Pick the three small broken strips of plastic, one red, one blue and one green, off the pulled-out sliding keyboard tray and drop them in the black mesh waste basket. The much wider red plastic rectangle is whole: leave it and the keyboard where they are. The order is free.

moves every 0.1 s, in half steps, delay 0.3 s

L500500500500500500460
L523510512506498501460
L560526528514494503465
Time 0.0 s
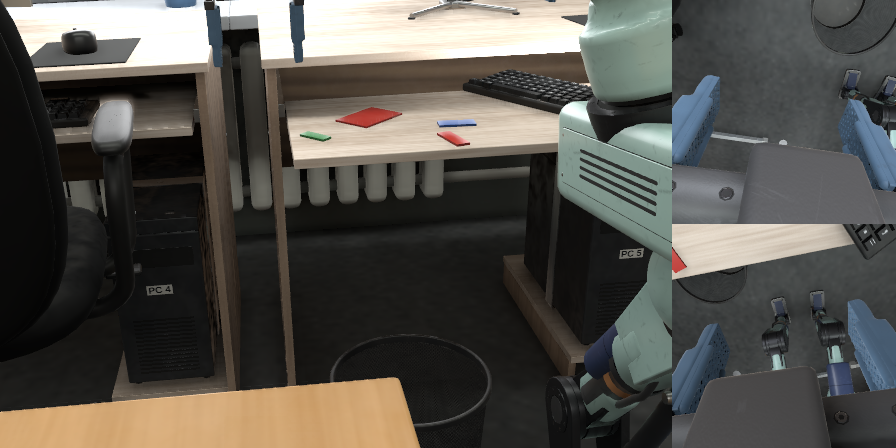C524 R588546552500600500600500510094e620458490 L471557516500600500600500510094e510459465

L593540542521490502500
L609546550525488504500
L613546552525488504500
L615548553527490504500
L615548551527490504500
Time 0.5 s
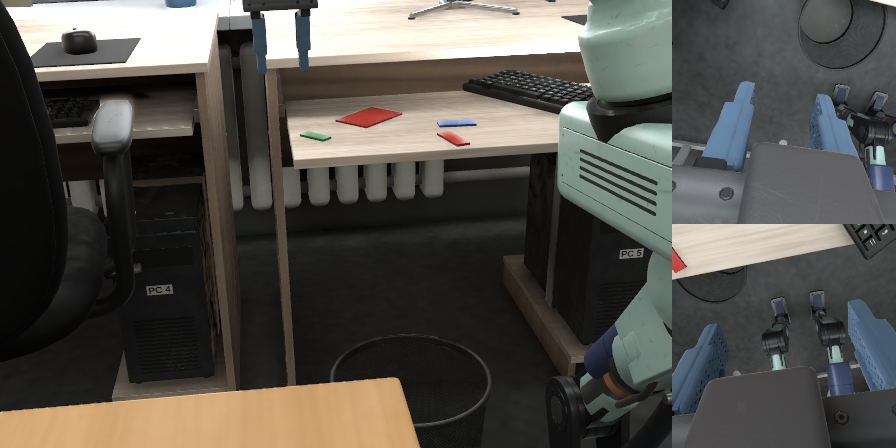C524 R588546552500600500600500510094e620458490 L481562520499600508599500513045e512457465

L615548551527488504500
L615546551527488504500
L615546553527488504500
L615546553526488506500
L613546552526488506500
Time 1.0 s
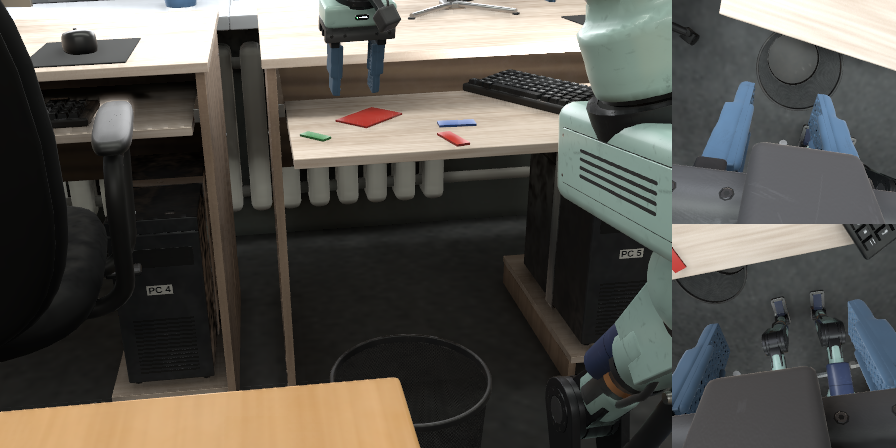C524 R588546552500600500600500510094e620458490 L505572531494596527598501522045e520456471

L611542551527490509500
L609542550527490509500
L603540549524490510500
L594536545522490509500
L571526533517492506500
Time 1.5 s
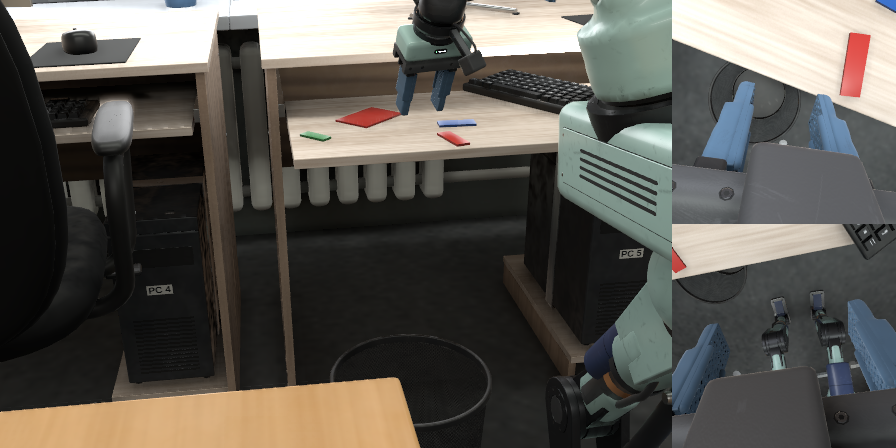C524 R588546552500600500600500510094e620458490 L529582542487589543595500530045e546460487

L540516518512496504500
L517506506
hold
hold
hold
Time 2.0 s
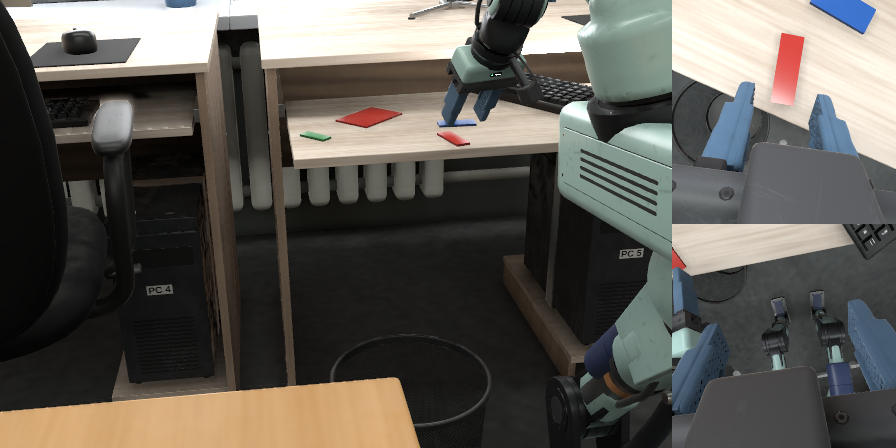C524 R588546552500600500600500510094e620458490 L545588549480582554594500535045e573470494

L492516525
L484532550
L478544563
L480544557
L486536538
L494528517
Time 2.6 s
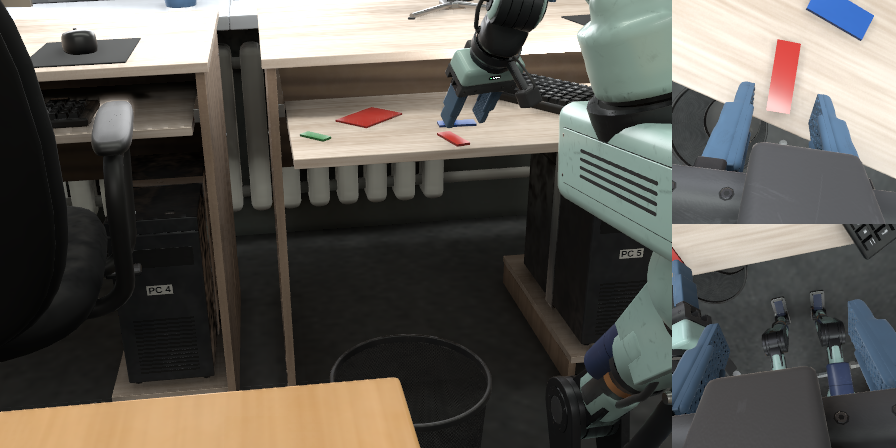C524 R588546552500600500600500510094e620458490 L544590553480582554594500535045e573473496

L497518505
hold
hold
hold
L500504500500502500460
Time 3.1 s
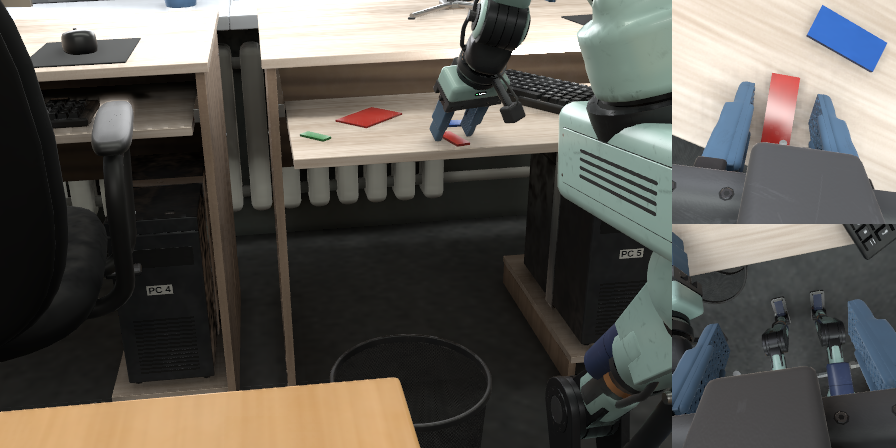C524 R588546552500600500600500510094e620458490 L541597560480582554594500535045e570482500

L500504500500502500460
L500504500500500500460
L501504498498500499478
hold
hold
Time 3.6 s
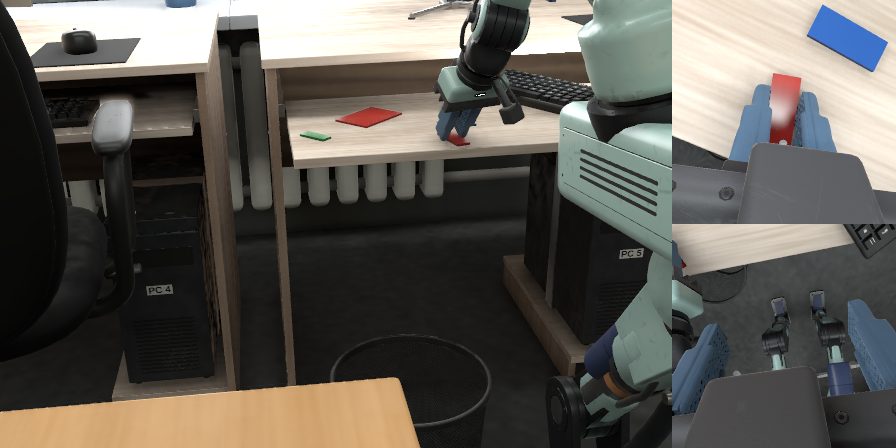C524 R588546552500600500600500510094e620458490 L541597561480582554594500535022e570482500

L502494496
L504480491
L504462487
L506446483
L505450485
L504468491
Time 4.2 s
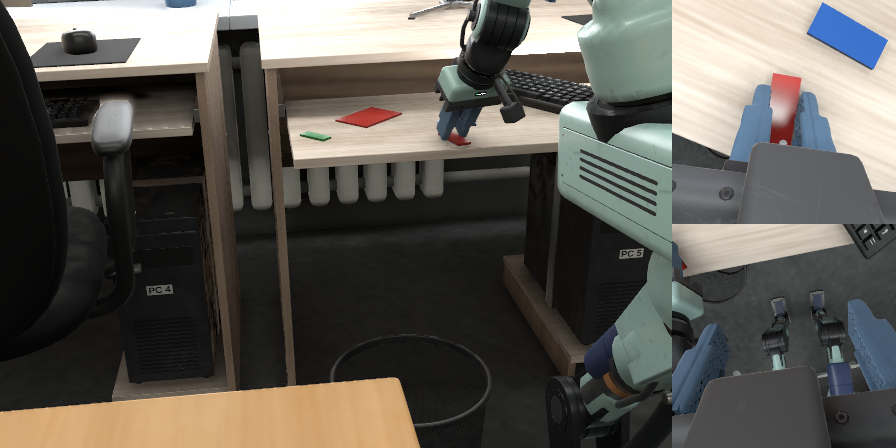C524 R588546552500600500600500510094e620458490 L542596560480582554594500535022e570481500

L502486496
hold
hold
hold
L499498457
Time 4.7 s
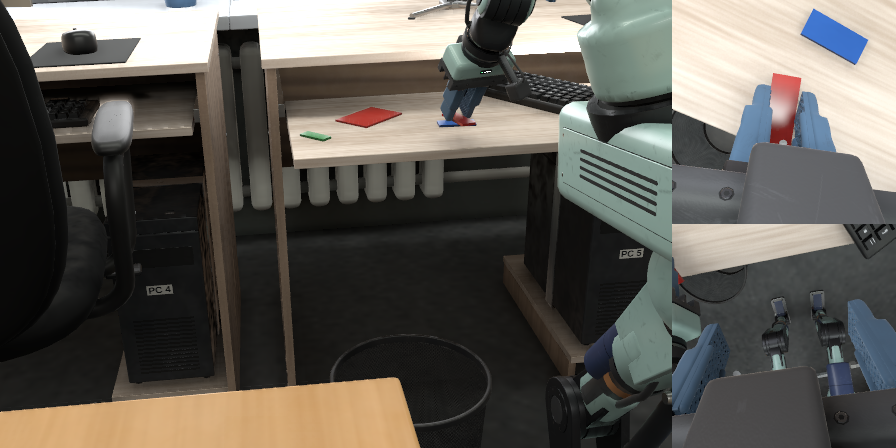C524 R588546552500600500600500510094e620458490 L543588558480582554594500535022e570473496

L498500414
L496508382498502499500
L492522377
L486550393496502498500
L478578413496502500500
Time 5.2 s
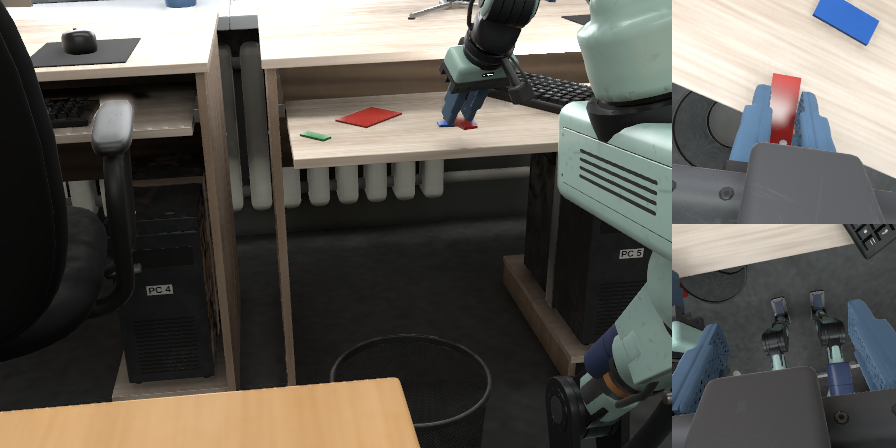C524 R588546552500600500600500510094e620458490 L542588549480582554594500535022e570471495

L472602444496502500500
L471618468496502498500
L470624485496502498500e473624545
L471626490496502498500e473626536
L470626494496502498500e473626527
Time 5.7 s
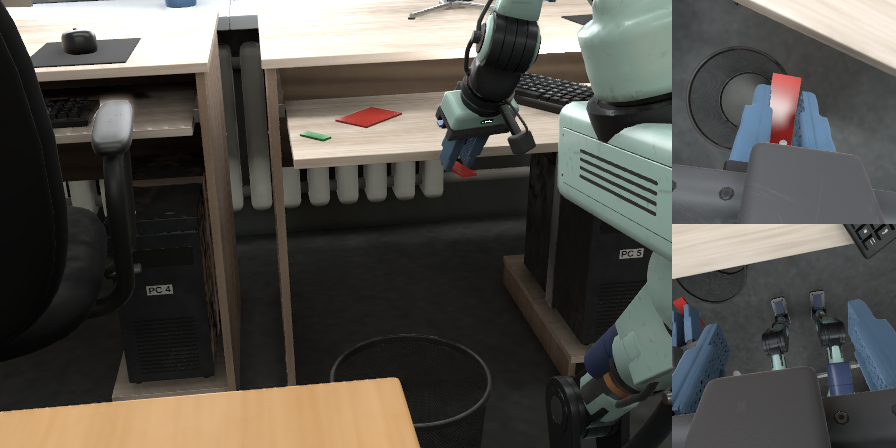C524 R588546552500600500600500510094e620458490 L538602530481583552594501533022e568477499

L470626494e471626517
L470626494496502498500e467626508
L470626494e467624499
L470626494498502499500e464622491
L470626494498502499500e466620483
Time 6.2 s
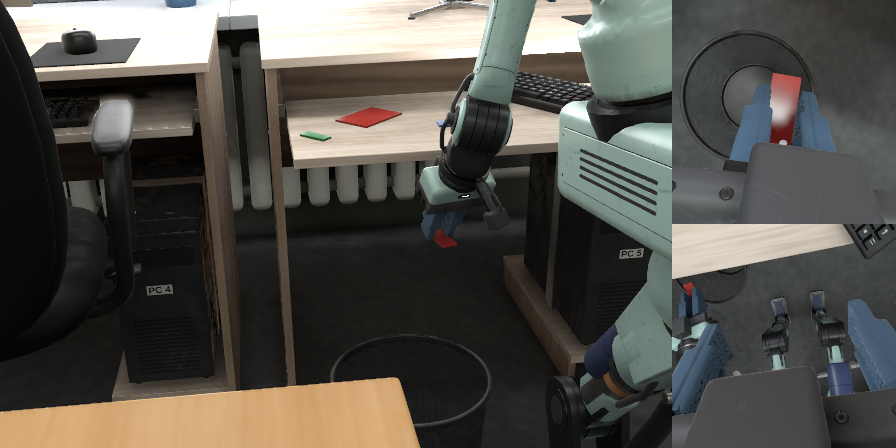C524 R588546552500600500600500510094e620458490 L532628529483585550595500532022e562504506

L470624494498502499500e468618475
L470622494496502498500
L471612495
L476600495
L485566495
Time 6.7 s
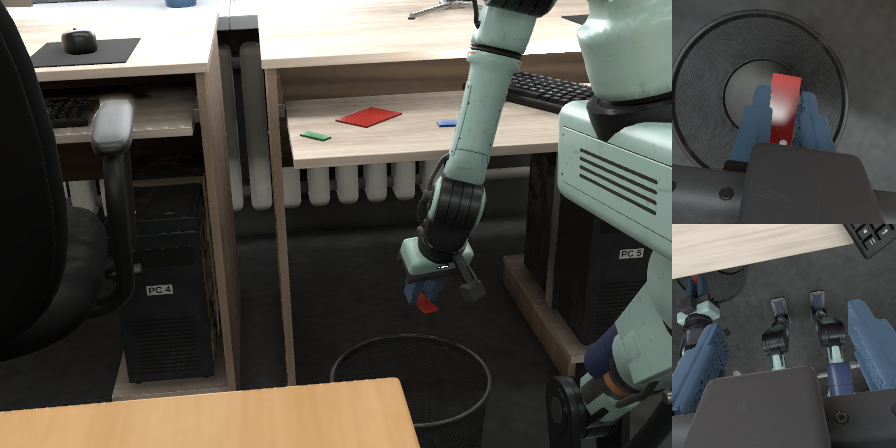C524 R588545552500600500600500510094e620458490 L526655528484586549595500530022e555530504

hold
hold
hold
hold
L499498502500500500522
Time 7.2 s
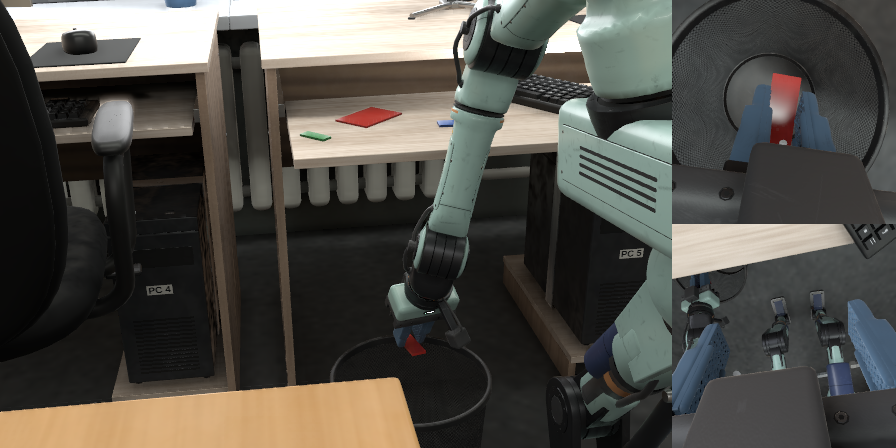C524 R588546552500600500600500510094e620458491 L522671527485586548595500530022e549547497

L497496501
L495486502
L493472501500498500500
L487448503500494500500
L480426504502492501500
L473400505502490501500e499408533
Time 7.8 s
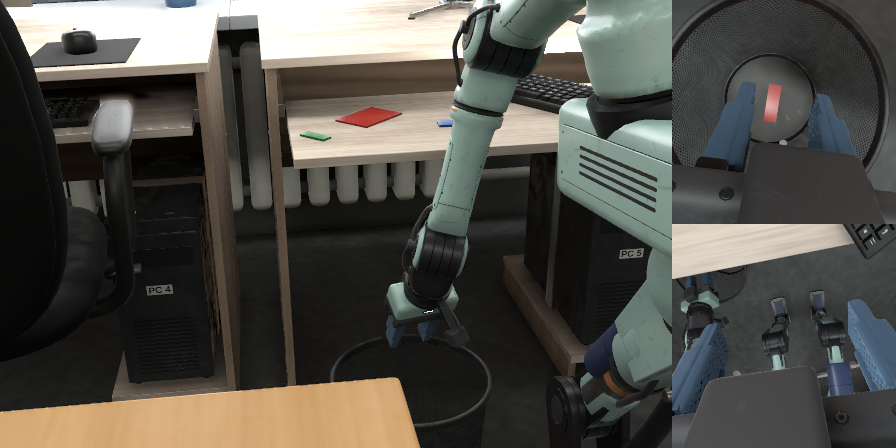C524 R588546552500600500600500510094e620458491 L521670527485586548595500530044e549547497

L468384502502488501500
L467372504502488501500
L464366505502486501500
L462366505502486501500
L462366504502486501500e488372501
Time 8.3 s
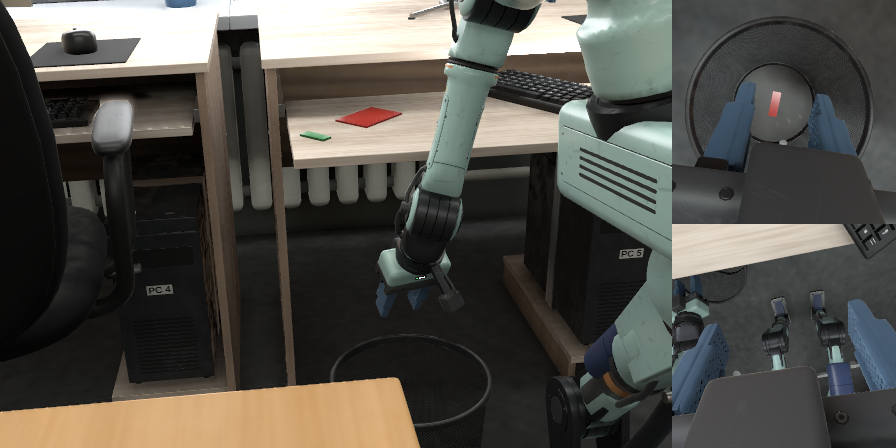C524 R588546552500600500600500510094e620458491 L517654527482586548594500535044e548532503

L463368502504486502500
L465366503504486502500
L462368504504486502500
L462368505502486501500
L461370516502486501500
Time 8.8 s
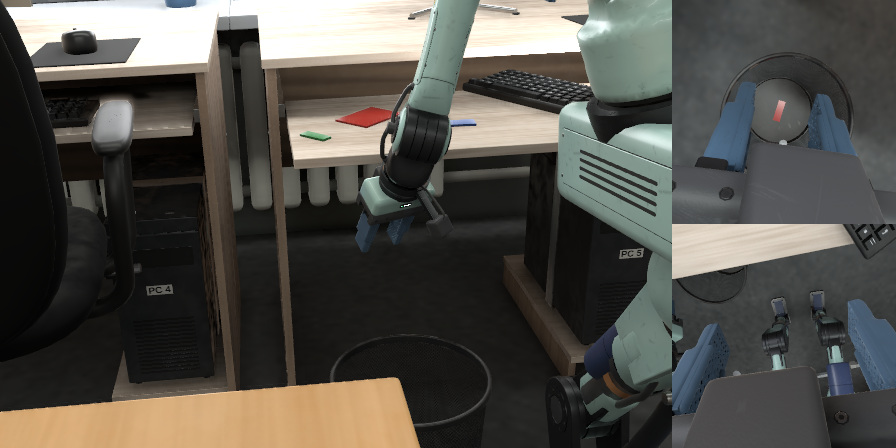C524 R588546552500600500600500510094e620458490 L509626528476585547590500544044e545505505

L460378531502484501500
L458398562504484502500
L460424590504482502500
L462456613503484504500
L468480623501484503500
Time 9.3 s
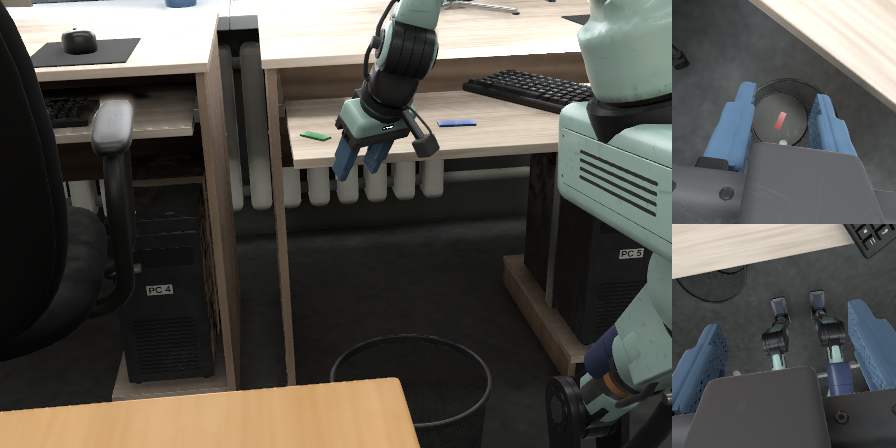C524 R588546552500600500600500510094e620458490 L501598531471584546584500554044e542478498

L474496619502486501500
L479502606502488501500
L487502572
L493502537
hold
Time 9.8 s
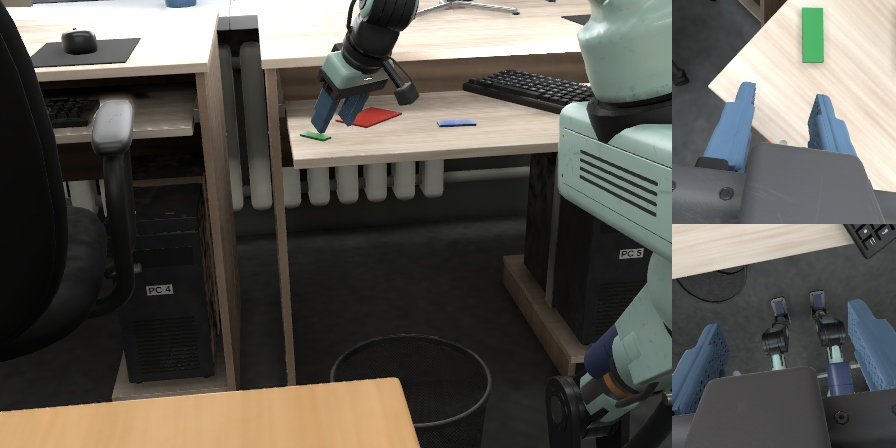C524 R588546552500600500600500510094e620458490 L493589555464582543577500564044e543479498

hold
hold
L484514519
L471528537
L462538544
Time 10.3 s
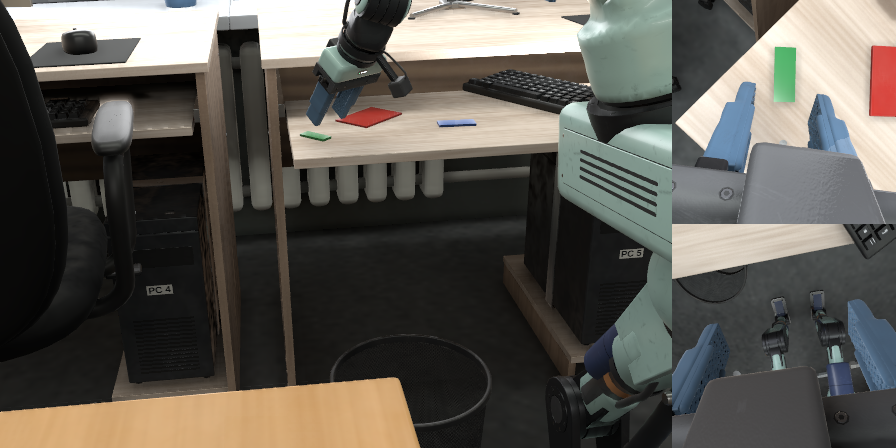C524 R588546552500600500600500510094e620458490 L492589562463582543575500566044e543482500

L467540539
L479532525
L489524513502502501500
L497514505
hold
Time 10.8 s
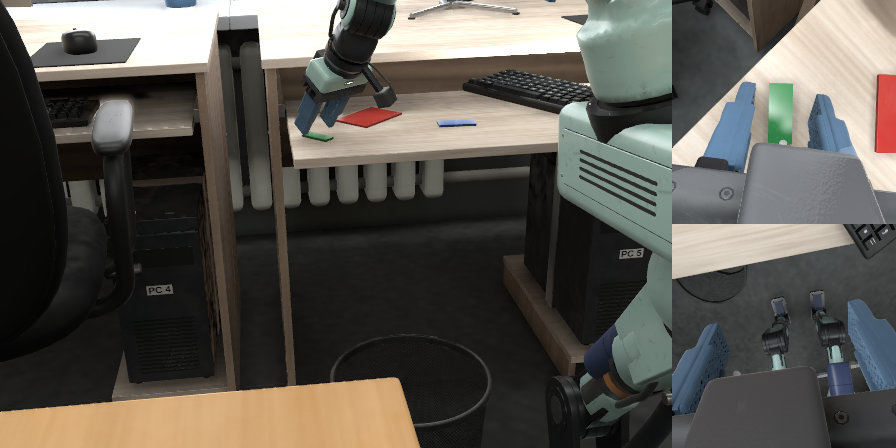C524 R588546552500600500600500510094e620458490 L486595568462582543575500566044e538491501

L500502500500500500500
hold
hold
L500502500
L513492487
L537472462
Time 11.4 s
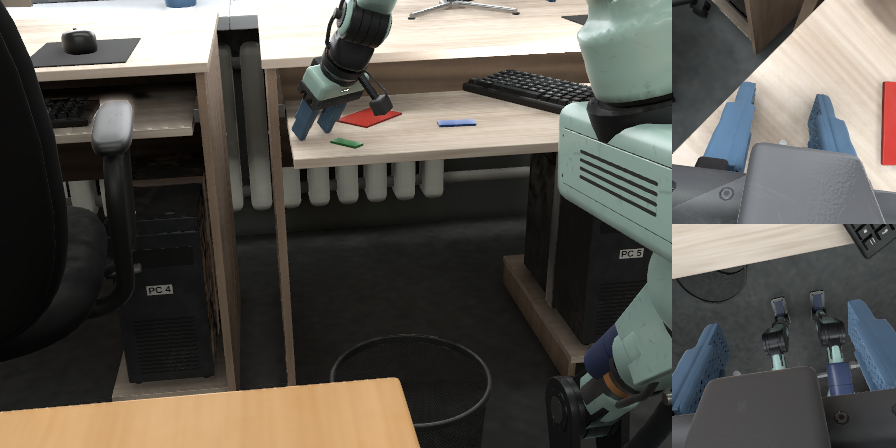C524 R588546552500600500600500510094e620458490 L485597569462582544576500565044e537494502

L561458441
L577458427
L580470424
L576478428
L557484444
L535490466
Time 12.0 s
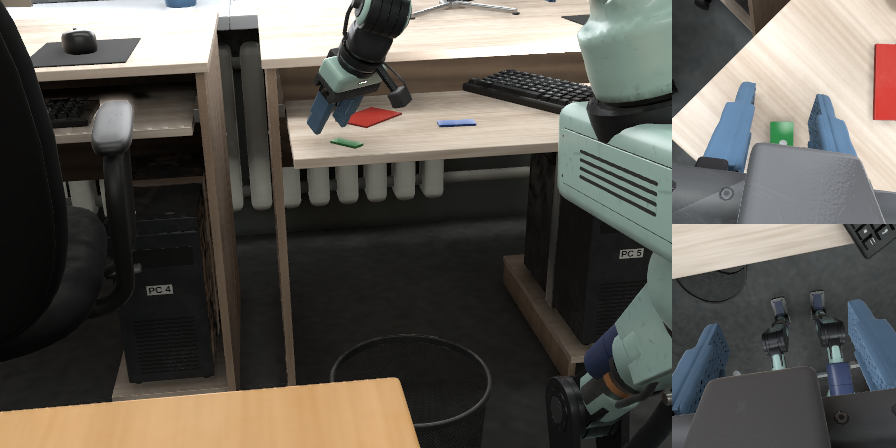C524 R588546552500600500600500510094e620458490 L494592561463582544576500565044e544484501

hold
hold
hold
hold
L484514519
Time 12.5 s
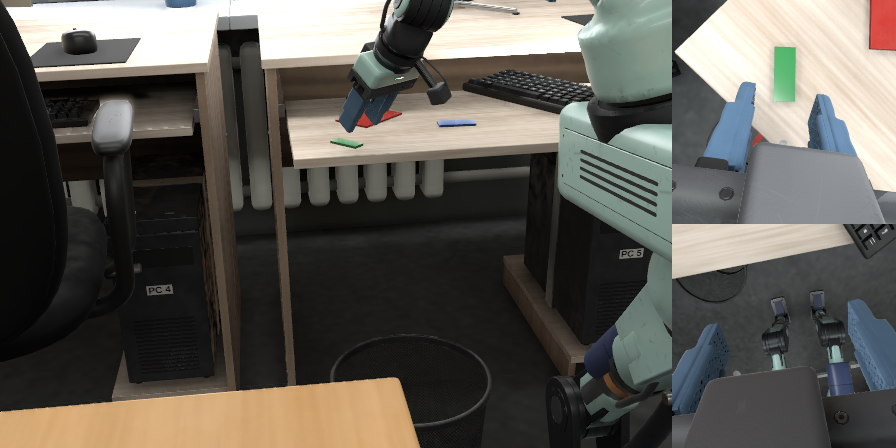C524 R588546552500600500600500510094e620458490 L505589551462582544576500565044e555476499

L468528538
L459540547
L463540542
L478534527
L488524514
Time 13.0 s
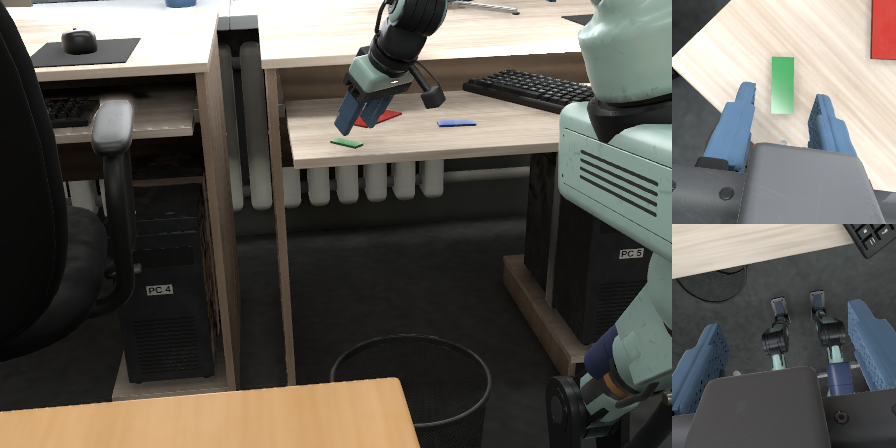C524 R588546552500600500600500510094e620458490 L502591554462582543576500565044e553479500

L497514505
hold
hold
L500504500500500500460
L500504500500500500460
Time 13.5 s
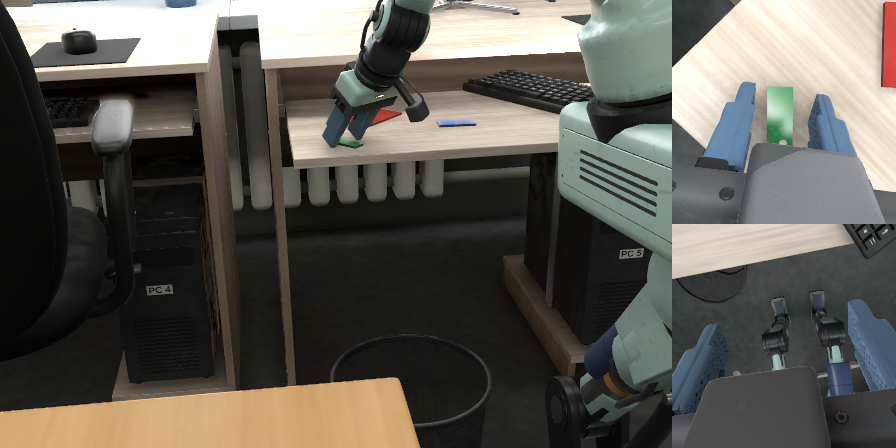C524 R588546552500600500600500510094e620458490 L498597559462582543576500565044e549487502

L500504500500500500460
L498504499500500500481
L499500497
L504486491
L512468484
L524450474
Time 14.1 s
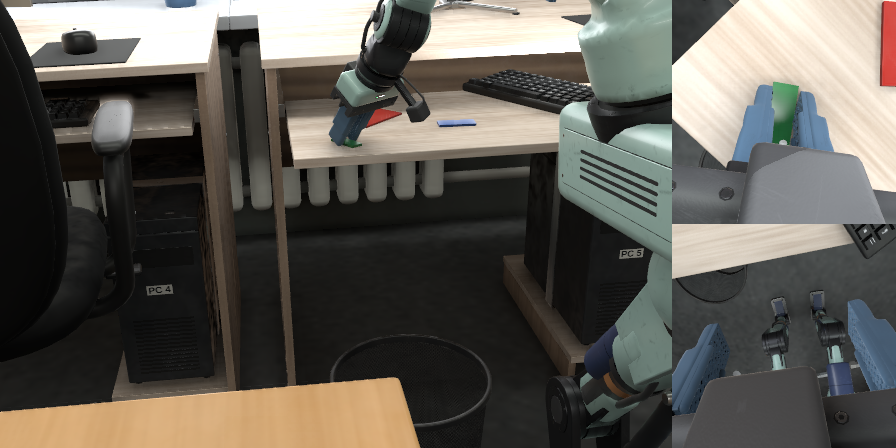C524 R588546552500600500600500510094e620458490 L498597559463582544576500565019e549487502

L531446464
L526462470
L513480482
hold
hold
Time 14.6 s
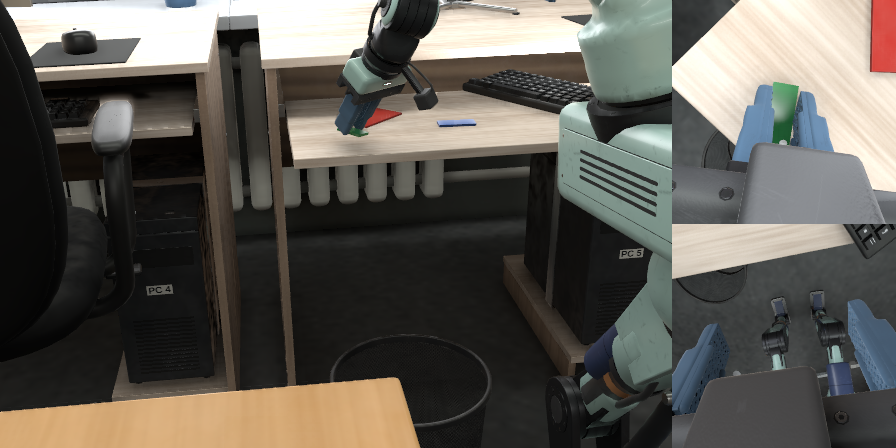C524 R588546552500600500600500510094e620458490 L501591555463582544576500565019e552480500

hold
L508500457498504499500e505484494
L519504413498510499500
L527522384496514498500
L530548385497518496500
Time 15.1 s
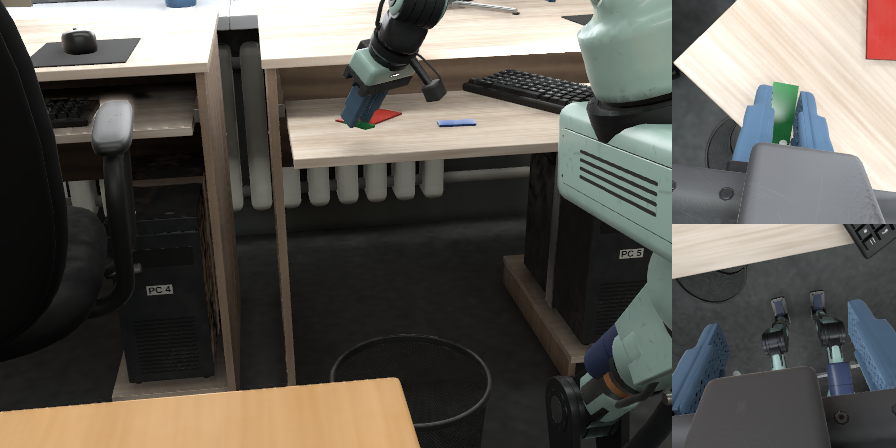C524 R588546552500600500600500510094e620458490 L503588553463582544576500565019e553477499

L531580411497518496500
L529608438497518496500
L529624465496518498500e502614541
L525632481496516498500e505628538
L526636488496516498500
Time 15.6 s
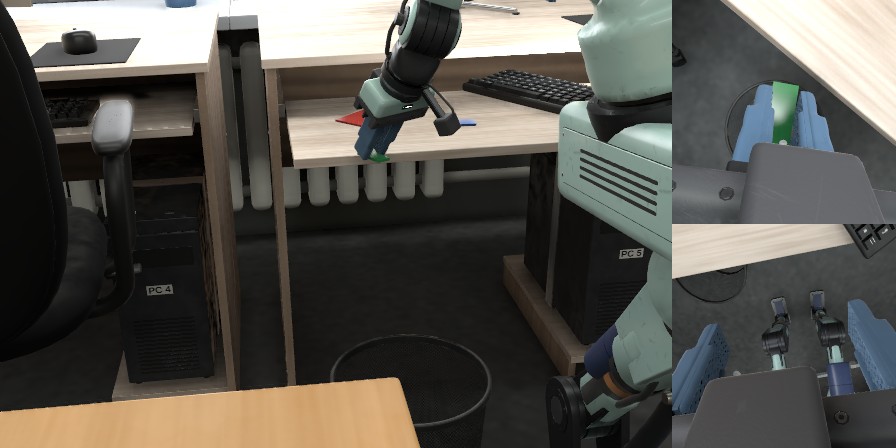C524 R588546552500600500600500510094e620458490 L509597532469583546583500556019e553476499

L524636492496514498500
L524636492496516498500
L524636492496516498500
L524636492496516498500e504630493
L526636493498514499500
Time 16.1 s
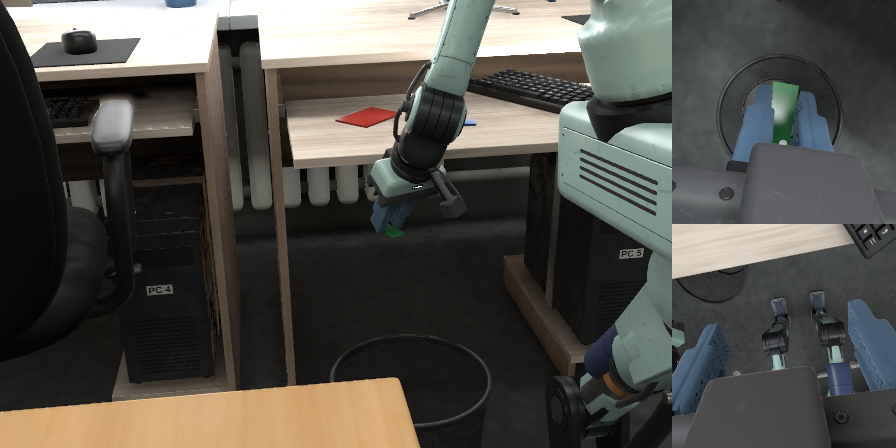C524 R588546552500600500600500510094e620458490 L514625528475585547589500546019e553502506

L525634495498514499500
L524632492498514499500
L521622493496514498500
L520608492498512499500
L513572496498508499500
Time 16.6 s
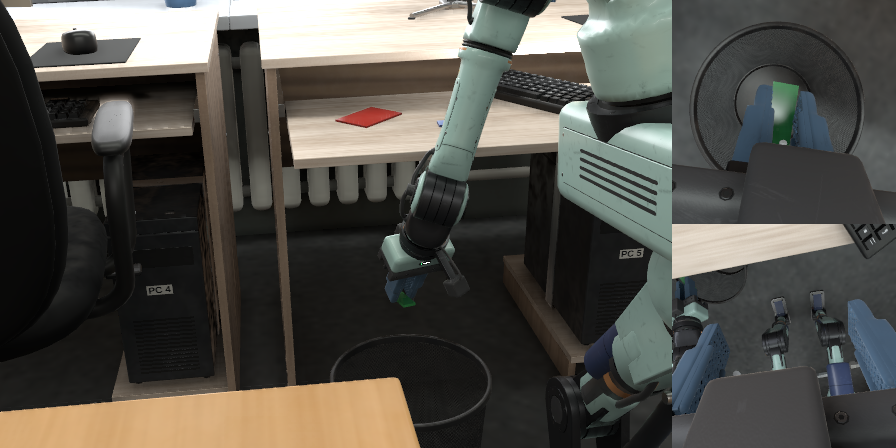C524 R588546552500600500600500510094e620458490 L519654527481586548593501536019e553530504

hold
hold
hold
hold
L500498500500500500540
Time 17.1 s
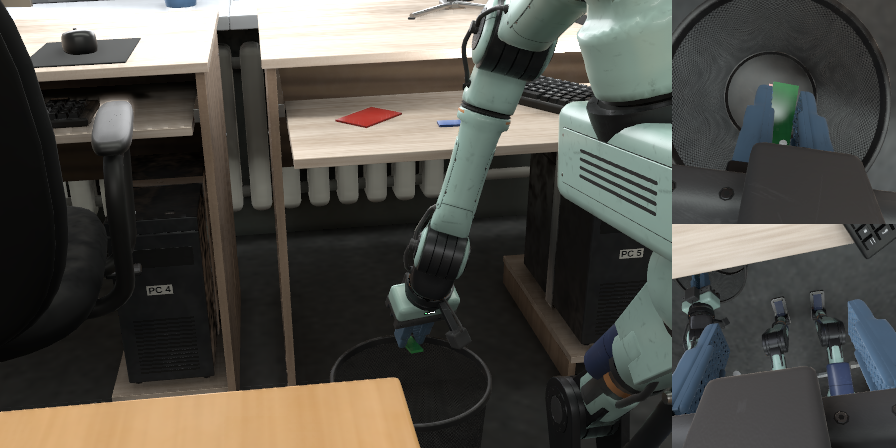C524 R588546552500600500600500510094e620458490 L522671526485587548595500530019e552548497

L501496503500500500540
L505486503500502500540
L509472504500502500522e513478513
L514448507502504501500e524452523
L520426510502504501500e529432528
L529402514503506499500e532410534
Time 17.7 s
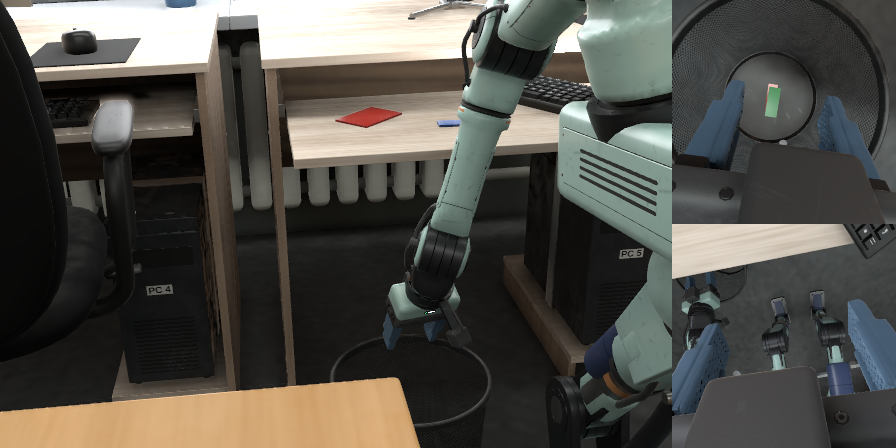C524 R588546552500600500600500510094e620458490 L522670526485587548596500529067e552547498

L534382517503508499500
L538374517502508501500
L540368518502508501500
L539366520502508501500
L539368520503510499500e532370503
